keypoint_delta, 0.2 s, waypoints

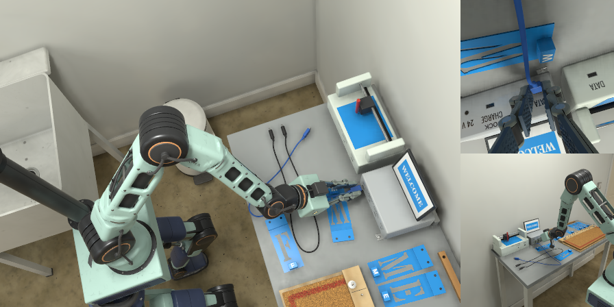R 107 1254 403, 75 61 26, -28 -5 96, 16. Camera 1301, -17 91 39, 98 18 0

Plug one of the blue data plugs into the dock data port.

R503499500496499516506501486
